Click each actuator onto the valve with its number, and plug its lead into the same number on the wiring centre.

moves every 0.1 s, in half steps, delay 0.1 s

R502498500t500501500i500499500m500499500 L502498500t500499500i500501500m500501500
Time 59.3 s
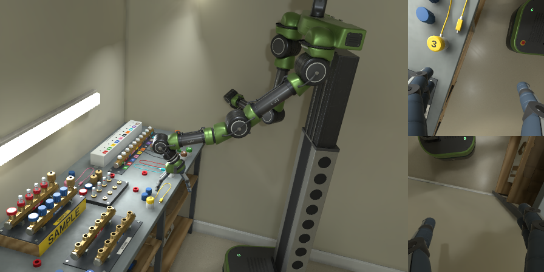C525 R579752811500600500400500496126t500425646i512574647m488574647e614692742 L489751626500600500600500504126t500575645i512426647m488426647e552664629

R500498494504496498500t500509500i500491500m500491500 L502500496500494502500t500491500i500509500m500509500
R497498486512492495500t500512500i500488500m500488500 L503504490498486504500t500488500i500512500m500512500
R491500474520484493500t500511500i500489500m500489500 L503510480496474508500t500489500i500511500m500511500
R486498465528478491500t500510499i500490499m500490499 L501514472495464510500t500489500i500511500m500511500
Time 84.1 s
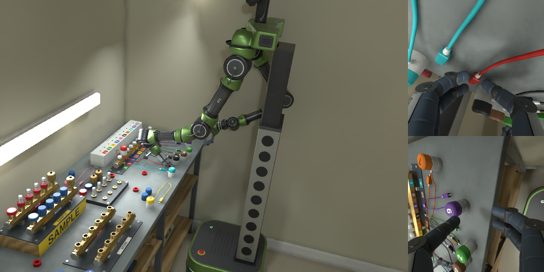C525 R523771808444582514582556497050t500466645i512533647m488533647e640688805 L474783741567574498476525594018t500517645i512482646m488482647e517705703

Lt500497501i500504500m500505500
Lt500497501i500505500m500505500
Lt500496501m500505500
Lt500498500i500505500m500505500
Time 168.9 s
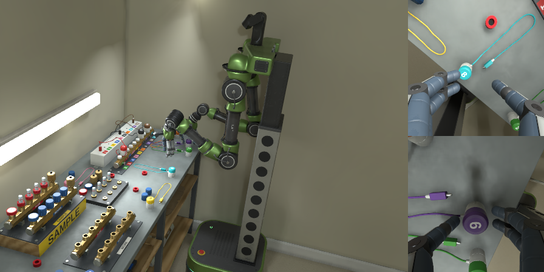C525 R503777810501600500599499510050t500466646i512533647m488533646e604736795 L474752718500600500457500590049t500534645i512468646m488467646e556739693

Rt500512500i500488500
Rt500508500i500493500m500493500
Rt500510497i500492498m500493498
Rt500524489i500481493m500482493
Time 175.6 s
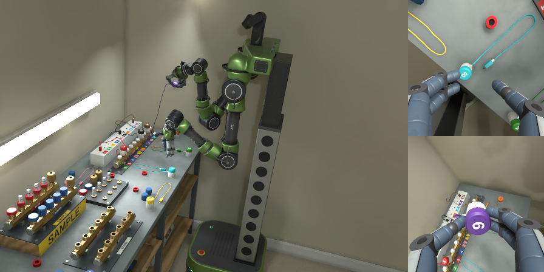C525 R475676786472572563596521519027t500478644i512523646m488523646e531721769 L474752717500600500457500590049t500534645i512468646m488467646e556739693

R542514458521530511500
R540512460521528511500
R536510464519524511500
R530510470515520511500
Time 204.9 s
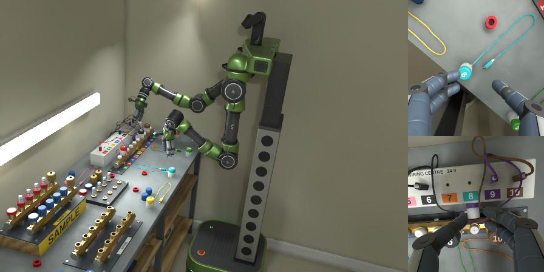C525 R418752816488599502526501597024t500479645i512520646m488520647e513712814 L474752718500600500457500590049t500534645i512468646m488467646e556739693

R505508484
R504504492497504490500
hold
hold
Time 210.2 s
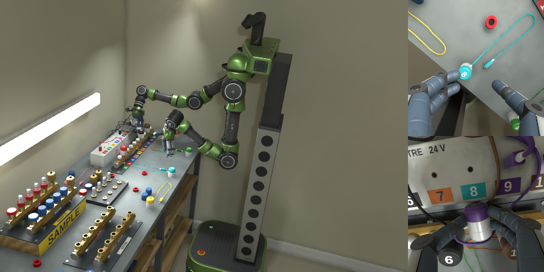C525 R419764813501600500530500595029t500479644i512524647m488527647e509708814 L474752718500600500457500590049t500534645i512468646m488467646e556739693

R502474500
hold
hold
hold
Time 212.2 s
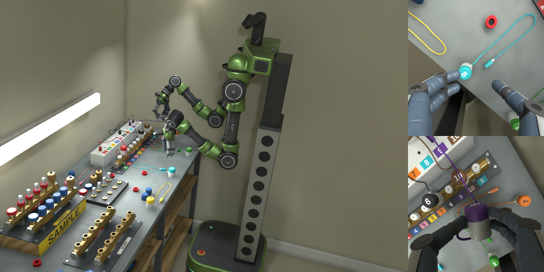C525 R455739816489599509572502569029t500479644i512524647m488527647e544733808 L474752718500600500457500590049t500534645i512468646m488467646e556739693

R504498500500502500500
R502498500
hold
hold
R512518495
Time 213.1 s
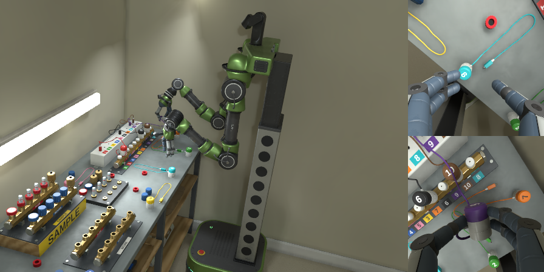C525 R459744815489599509574502568029t500479644i512524647m488527647e550735806 L474752718500600500457500590049t500534645i512468646m488467646e556739693

R563614477
R557618479
R547618481
R533604488
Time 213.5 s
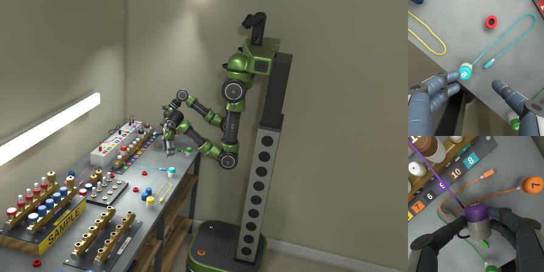C525 R468762811489599509574502568029t500479644i512524647m488527647e566739803 L474752718500600500457500590049t500534645i512468646m488467646e556739693

R522586493
R512564495
R508548498
R506530498
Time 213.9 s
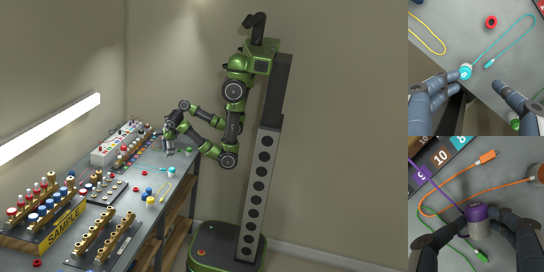C525 R471776810489599509574502568029t500479644i512524647m488527647e574739801 L474752718500600500457500590049t500534645i512468646m488467646e556739693

hold
hold
hold
hold
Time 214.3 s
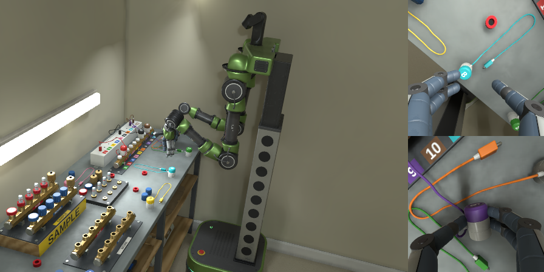C525 R472780810489599509574502568029t500480644i512524647m488527647e575739801 L474752718500600500457500590049t500534645i512468646m488467646e556739693

Rt500533482i500470487m500468487
Rt500516493i500485494m500482494
Rt500495500i500502499m500499499
Rt500487502i500509500m500506500
Rt500486502i500510500m500507500
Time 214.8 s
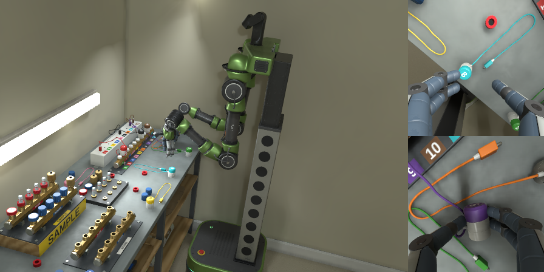C525 R472780810489599509574502568033t500476644i512525646m488527646e575739801 L474752718500600500457500590049t500534645i512468646m488467646e556739693

Rt500487502m500507501
R502500500t500494500i500503500m500503500
Rt500500499
Rt500502500m500499500
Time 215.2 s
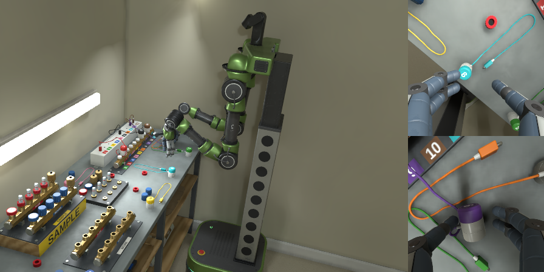C525 R472780810489599509574502568053t500463646i512533646m488534647e575739801 L474752718500600500457500590049t500534645i512468646m488467646e556739693

Rt500502500
hold
Rt500501500
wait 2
R500498500494498494500
R498498502487496487500
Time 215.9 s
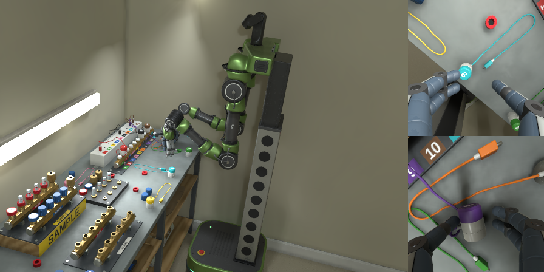C525 R472780810489599509574502568051t500465646i512533646m488533647e575739801 L474752718500600500457500590049t500534645i512468646m488467646e556739693

R494498504479496477500
R494498506472494469500
R492498506468494466500
R492498506464492462500
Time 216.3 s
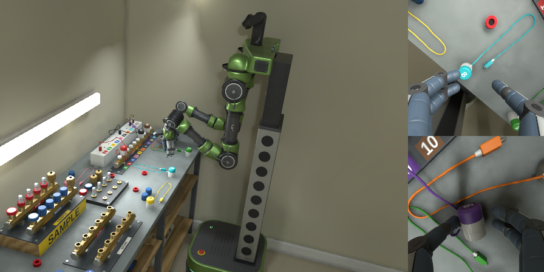C525 R472780810499600500572501569050t500465646i512533646m488533647e568739803 L474752718500600500457500590049t500534645i512468646m488467646e556739693

R494498506464492462500
R494498506464492462500
R494500506464492462500
R492502506464492462500
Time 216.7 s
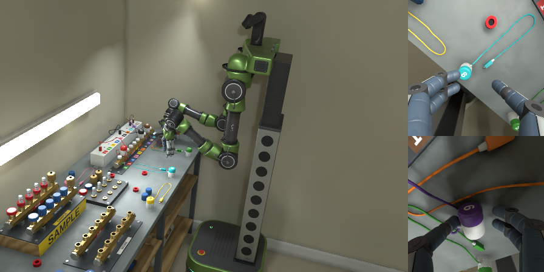C525 R471780810519597482570500572050t500466646i512533646m488533647e555736808 L474752718500600500457500590049t500534645i512468646m488467646e556739693

R492504506464492462500
R492504506466494464500
R494504506470494470500
R498502504477496477500t500504500i500496500m500495500
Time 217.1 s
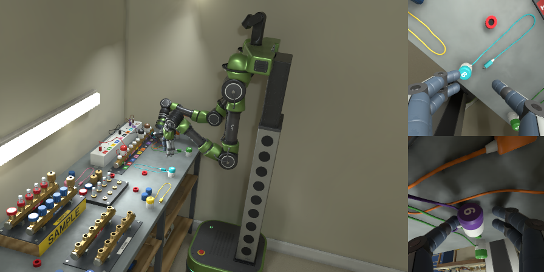C525 R470781811539586466566500575050t500466646i512533646m488533647e541731814 L474752718500600500457500590049t500534645i512468646m488467646e556739693

R498500500485496485500t500512500i500489500m500488500
R498498498t500512500i500489500m500488500
R498498494t500511500i500489501m500494500
R498498494500500500500t500501499i500500501
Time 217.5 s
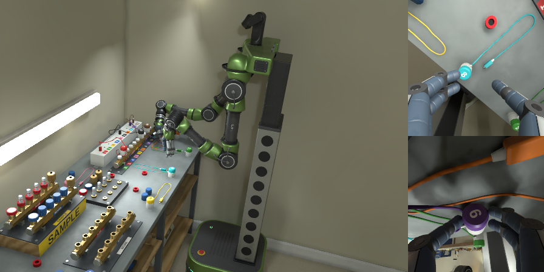C525 R469781811549577458565500576034t500474646i512526646m488524647e534727817 L474752718500600500457500590049t500534645i512468646m488467646e556739693

R498498494t500517494i500487496m500486496
R498498494t500531485i500475490m500474490
Rt500538480i500469487m500468486
hold
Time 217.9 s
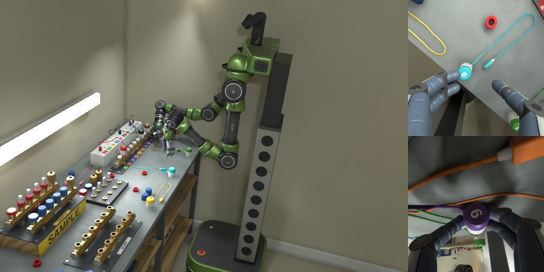C525 R469781811549577458565500576030t500476645i512524647m488523647e533726817 L474752718500600500457500590049t500534645i512468646m488467646e556739693

hold
hold
Ri500469487
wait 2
R502488498502500502500
R502478498506500506500
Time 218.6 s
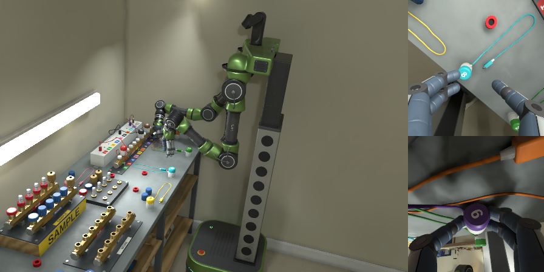C525 R468781810549577458565500576029t500477644i512524647m488523647e533726817 L474752718500600500457500590049t500534645i512468646m488467646e556739693

R502474496515500513500
R504472496521500521500
R506476494530500528500
R506476494534500532500
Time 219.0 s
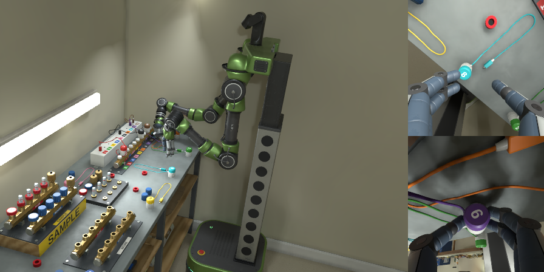C525 R468778810543583464565499576029t500477644i512524647m488523647e537729815 L474752718500600500457500590049t500534645i512468646m488467646e556739693

R506478494536500536500
R506480492536500536500
R508482492538500536500
R508484492538500536500
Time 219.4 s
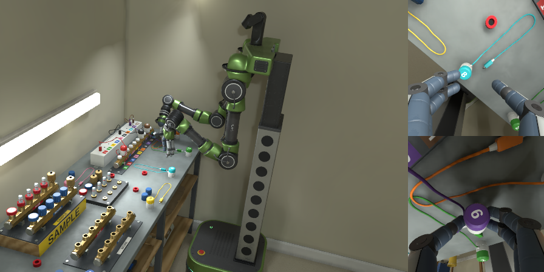C525 R469775809526595481565497576029t500477644i512524647m488523647e546733810 L474752718500600500457500590049t500534645i512468646m488467646e556739693

R508486492538500536500
R508490492538500538500
R508492494538500538500
R508494492538500536500
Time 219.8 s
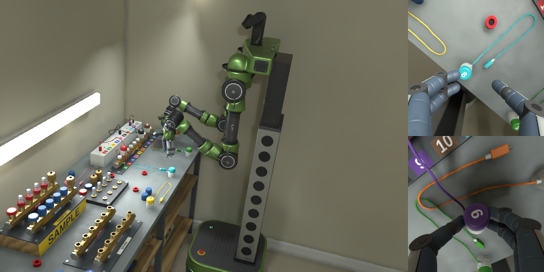C525 R469773809507600501566495575029t500477644i512524647m488523647e557737805 L474752718500600500457500590049t500534645i512468646m488467646e556739693

R508496492538500536500
R508498492538500536500
R508500492538500538500
R508502492538500538500
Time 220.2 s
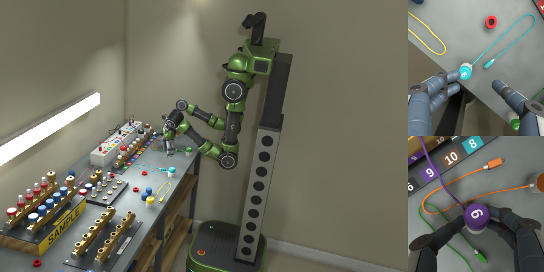C525 R469773808488597521568493573029t500477644i512524647m488523647e570739801 L474752718500600500457500590049t500534645i512468646m488467646e556739693

R510506493538500538500
R508508494538498536500
R508510492538498536500
R508512492538498536500
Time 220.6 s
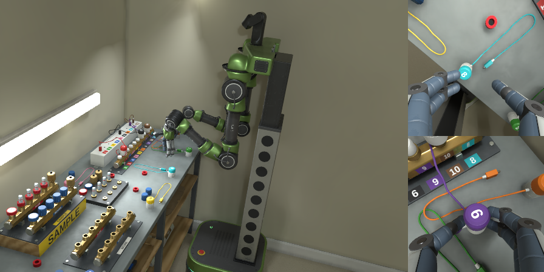C525 R470774807470587540569491572029t500477644i512524647m488523647e583739800 L474752718500600500457500590049t500534645i512468646m488467646e556739693

R508514494536500536500
R506516494532500532500
R504518494523498525500
R504522494515498517500
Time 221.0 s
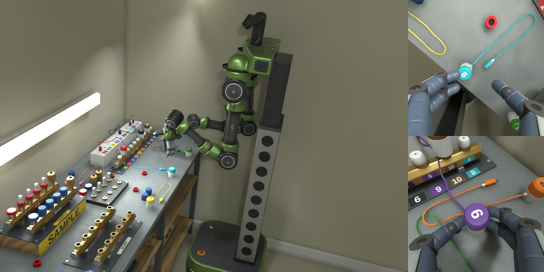C525 R470776807455571555571491570029t500477644i512524647m488523647e592738802 L474752718500600500457500590049t500534645i512468646m488467646e556739693

R502518496
hold
R502504500502500502500
hold
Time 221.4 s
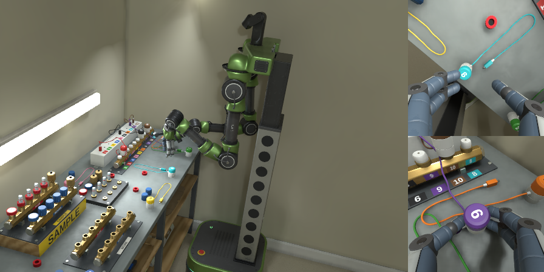C525 R470779806451566557571491570029t500477644i512524647m488523647e594738804 L474752718500600500457500590049t500534645i512468646m488467646e556739693

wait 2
Rt500529487i500476491m500476491
Rt500510497i500492498m500491498
Rt500499500i500501500m500501500
Rt500498500i500502500m500502500
Rt500497500i500503500m500503500
Rt500497500i500504500m500504500
Rt500491500i500507499m500509499
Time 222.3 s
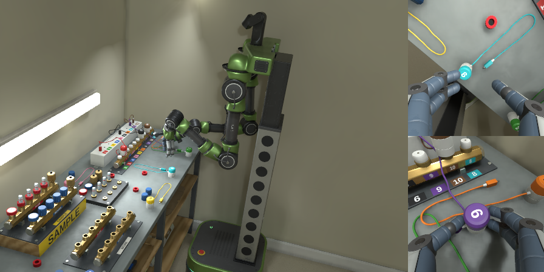C525 R470779806451565558571491570035t500474645i512527647m488525647e594738804 L474752718500600500457500590049t500534645i512468646m488467646e556739693

Rt500493500i500505499m500507499
Rt500495501i500503500
Rm500502500
hold
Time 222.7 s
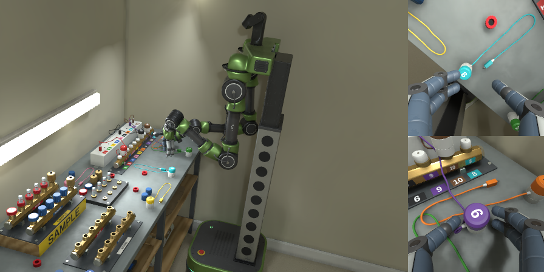C525 R470779806451565558571491570050t500466646i512533647m488533646e594738804 L474752718500600500457500590049t500534645i512468646m488467646e556739693

hold
R502498500496496494500
R502496502489492487500
R500492504483486477500
R498490504478482469500
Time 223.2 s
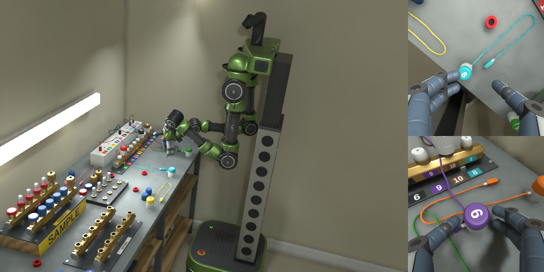C525 R470779806452569555569490572050t500466646i512533647m488533647e594738803 L474752718500600500457500590049t500534645i512468646m488467646e556739693

R496488504474478465500
R496488504472478465500
R498488502472476465500
R498488502472476463500
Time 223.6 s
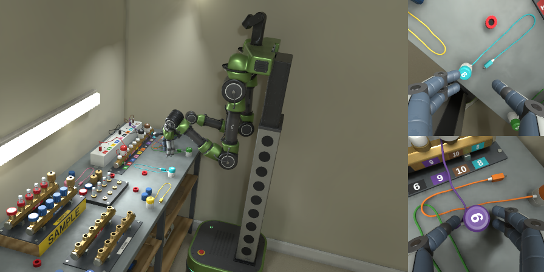C525 R470778807461583540559489580050t500466646i512533647m488533647e589739801 L474752718500600500457500590049t500534645i512468646m488467646e556739693

R498490504472476463500
R496492504472476463500
R496494506472478463500
R496496506472478463500
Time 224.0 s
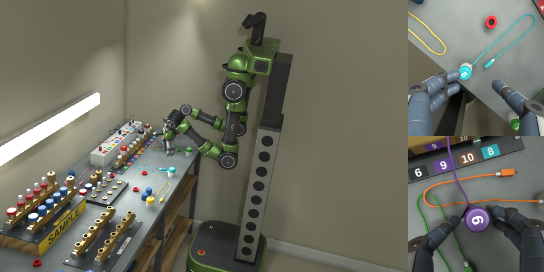C525 R469777807474594523546491588050t500466646i512533647m488533647e578739800 L474752718500600500457500590049t500534645i512468646m488467646e556739693

R496496506472478463500
R496498506472478463500
R498498504476480469500
R498498504483484475500
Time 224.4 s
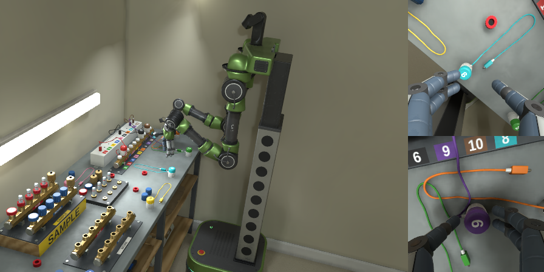C525 R469777807491599507534497594050t500466646i512533647m488533647e565738803 L474752718500600500457500590049t500534645i512468646m488467646e556739693

R500498502489490485500
hold
hold
Rt500505500i500495500m500496500
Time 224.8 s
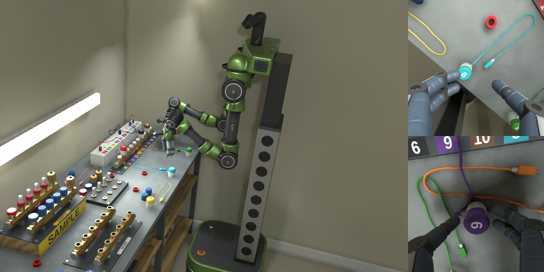C525 R469777808500600500529500596050t500466646i512533647m488533647e557737805 L474752718500600500457500590049t500534645i512468646m488467646e556739693

R502498500t500512500i500488500m500488500
Rt500512500i500487500m500488500
Rt500501500i500497500m500496500
Rt500510497i500493498m500494498
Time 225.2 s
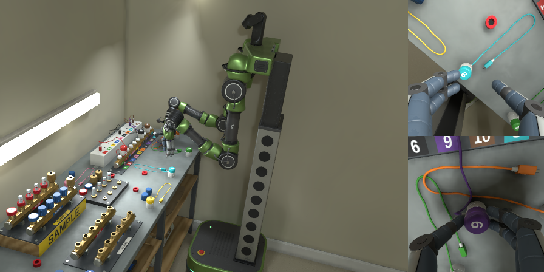C525 R469777808500600500529500596032t500475646i512524647m488524647e557737805 L474752718500600500457500590049t500534645i512468646m488467646e556739693

Rt500523490i500484493m500485494
Rt500534482i500474489m500475490
Rt500535480i500471487m500472488
Rt500536480i500468486m500469487
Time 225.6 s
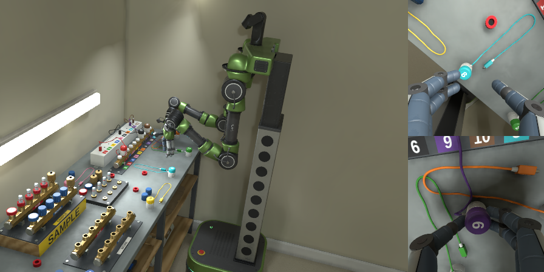C525 R469777808500600500529500596028t500479644i512524646m488524646e557737805 L474752718500600500457500590049t500534645i512468646m488467646e556739693

hold
Ri500467486
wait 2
R500476500500504500500
R498452498500510500500
R488418499500524498500
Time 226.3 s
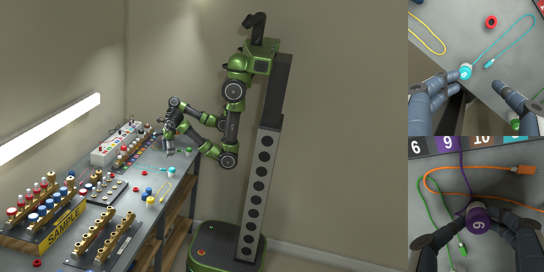C525 R469776808500600500530500596027t500479643i512524646m488524646e557737805 L474752718500600500457500590049t500534645i512468646m488467646e556739693

R478396497502534498500
R464380498502544498500
R454374498502548498500
R440372499502550498500
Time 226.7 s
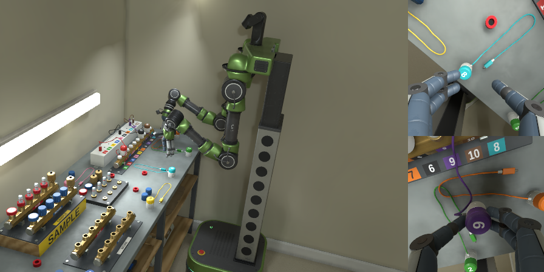C525 R465760807501600501546499589027t500479643i512524646m488524646e553736806 L474752718500600500457500590049t500534645i512468646m488467646e556739693

R432374500502550498500
R420380500502550500500
R410390503502550500500
R404412505502548500500
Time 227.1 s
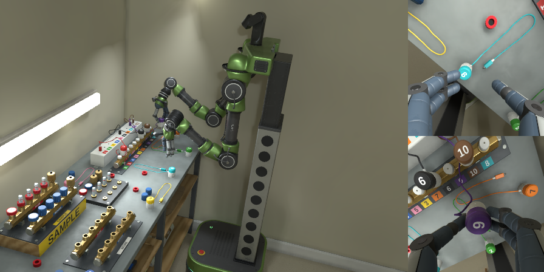C525 R454742808503600502568497574027t500479643i512524646m488524646e540731807 L474752718500600500457500590049t500534645i512468646m488467646e556739693

R402438505502544500500
R412480507502540500500t500534482i500467485m500468486
R424518508502538500500
R444564509502538500500
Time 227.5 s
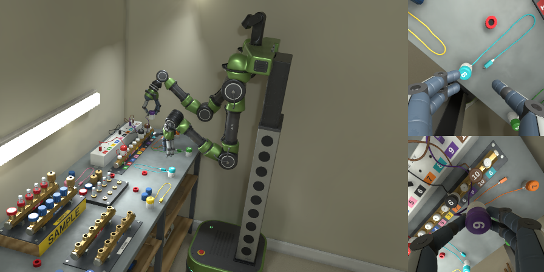C525 R439733808504600502583496556027t500479644i512524646m488524646e525723808 L474752718500600500457500590049t500534645i512468646m488467646e556739693

R460598508502540500500
R476618507502542500500
R486618507502540500500
R486592507502534500500
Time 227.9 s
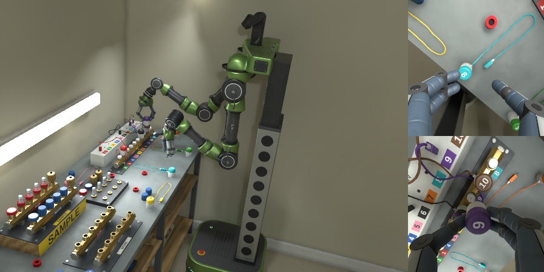C525 R433747809505600501593495536027t500479644i512524646m488524646e525723806 L474752718500600500457500590049t500534645i512468646m488467646e556739693

R484560505502524500500
R486530503
R492512500500508500500
hold
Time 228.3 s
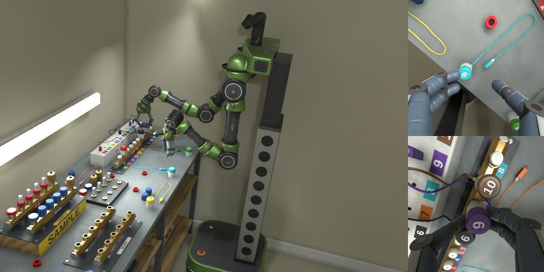C525 R430757810506600501597494524027t500479644i512524646m488524646e527724805 L474752718500600500457500590049t500534645i512468646m488467646e556739693

hold
hold
hold
R504470500
R506438498
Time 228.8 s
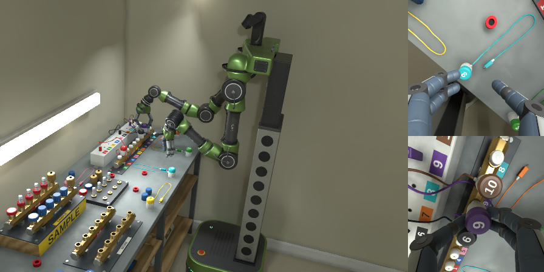C525 R430757810506600501597494523027t500479644i512524646m488524646e526724805 L474752718500600500457500590049t500534645i512468646m488467646e556739693

R506398498
R506370496
R500352496
R494344496
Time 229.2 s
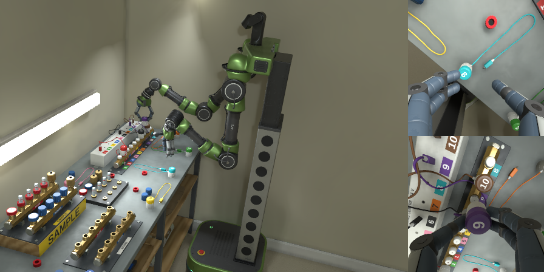C525 R430743810506600501597494523027t500479644i512524646m488524646e524722806 L474752718500600500457500590049t500534645i512468646m488467646e556739693

R484346497
R472354497
R458382498
R444418501
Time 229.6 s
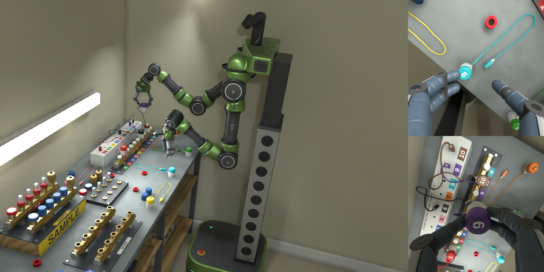C525 R427720809506600501597494523027t500479644i512524646m488524646e513714806 L474752718500600500457500590049t500534645i512468646m488467646e556739693

R432472504
R426520508
R434572507
R452608509
